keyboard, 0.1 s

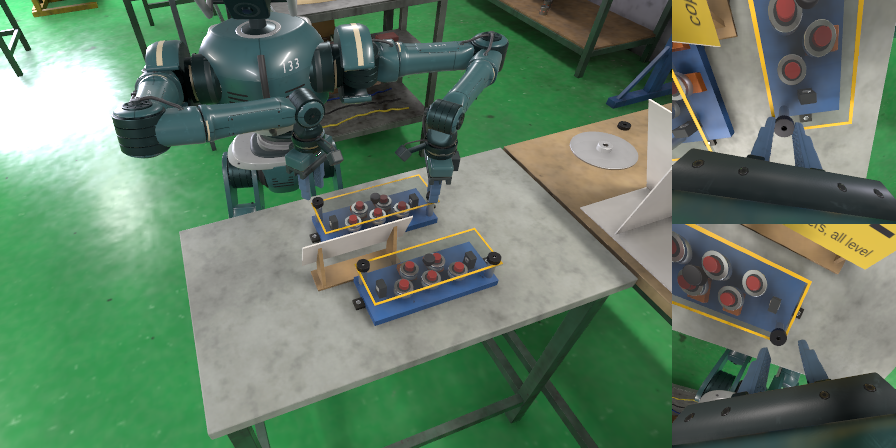R -77 669 762, -1 100 -1, -57 -1 -82, 40. L 206 707 777, 1 100 0, 3 0 100, 25. Base. Camera 1656, -2 72 69, 100 3 0

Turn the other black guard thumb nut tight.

R> d1 f3 L> x8
